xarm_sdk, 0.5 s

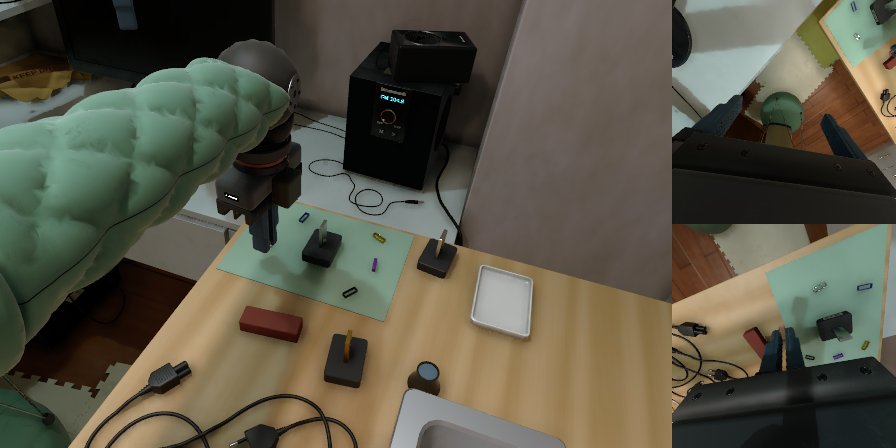R 767 -148 86, 0 0 -100, 64 77 0, 7. L 630 121 292, 0 0 -100, 0 -100 0, 110. Camera 727 -604 516, 21 72 -66, 97 -23 5
right.set_servo_cartesian([766.5, -147.7, 85.7, 180.0, -0.1, 140.2])
right.set_gripper_position(53)
left.set_servo_cartesian([630.2, 120.8, 292.2, -179.9, 0.1, 0.0])
left.set_gripper_position(850)

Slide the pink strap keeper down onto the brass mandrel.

right.set_servo_cartesian([786.6, -188.0, 95.2, 180.2, 0.2, 120.5])
right.set_gripper_position(1)
left.set_servo_cartesian([630.0, 120.8, 292.3, -179.9, 0.0, 0.0])
